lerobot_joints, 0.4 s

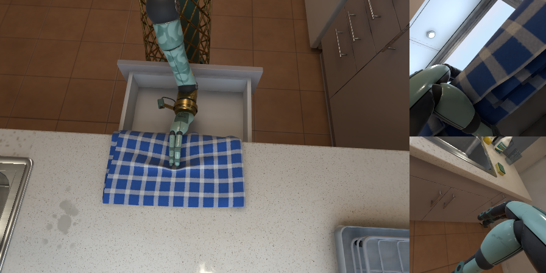R joints 143 6 60 90 108 63 -105, 427 4 1043, 0 0 -100, 100 0 0, 81, tips 13 -10 103, 18 89 104, 3 90 105. L joints 98 43 -20 82 1 81 15, 405 568 868, 61 59 -53, -37 -37 -85, 81, tips 13 10 103, 18 -90 104, 4 -90 105. Torso joints 635. Camera 461 728 1457, -23 -24 -94, -74 67 1
{"right_j1.pos": 143.4, "right_j2.pos": 5.9, "right_j3.pos": 59.7, "right_j4.pos": 90.0, "right_j5.pos": 108.3, "right_j6.pos": 62.5, "right_j7.pos": -104.8, "right_grip.pos": 100, "right_thumb_x.pos": 12.6, "right_thumb_y.pos": -10.3, "right_thumb_z.pos": 103.3, "right_index_x.pos": 17.8, "right_index_y.pos": 89.0, "right_index_z.pos": 104.3, "right_middle_x.pos": 3.4, "right_middle_y.pos": 89.6, "right_middle_z.pos": 105.3, "left_j1.pos": 97.9, "left_j2.pos": 43.2, "left_j3.pos": -19.8, "left_j4.pos": 81.8, "left_j5.pos": 0.9, "left_j6.pos": 81.1, "left_j7.pos": 14.5, "left_grip.pos": 100, "left_thumb_x.pos": 12.8, "left_thumb_y.pos": 10.5, "left_thumb_z.pos": 103.3, "left_index_x.pos": 17.9, "left_index_y.pos": -89.8, "left_index_z.pos": 104.0, "left_middle_x.pos": 3.8, "left_middle_y.pos": -90.4, "left_middle_z.pos": 104.9, "t1.pos": 635.4}

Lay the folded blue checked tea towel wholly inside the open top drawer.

{"right_j1.pos": 143.5, "right_j2.pos": 6.0, "right_j3.pos": 59.7, "right_j4.pos": 90.3, "right_j5.pos": 108.3, "right_j6.pos": 62.5, "right_j7.pos": -104.7, "right_grip.pos": 100, "right_thumb_x.pos": 12.6, "right_thumb_y.pos": -10.3, "right_thumb_z.pos": 103.3, "right_index_x.pos": 17.8, "right_index_y.pos": 89.0, "right_index_z.pos": 104.3, "right_middle_x.pos": 3.4, "right_middle_y.pos": 89.6, "right_middle_z.pos": 105.3, "left_j1.pos": 102.8, "left_j2.pos": 42.8, "left_j3.pos": -23.1, "left_j4.pos": 86.3, "left_j5.pos": -0.1, "left_j6.pos": 82.0, "left_j7.pos": 14.5, "left_grip.pos": 100, "left_thumb_x.pos": 12.9, "left_thumb_y.pos": 10.1, "left_thumb_z.pos": 103.5, "left_index_x.pos": 17.9, "left_index_y.pos": -87.8, "left_index_z.pos": 105.0, "left_middle_x.pos": 3.8, "left_middle_y.pos": -88.6, "left_middle_z.pos": 105.3, "t1.pos": 635.4}
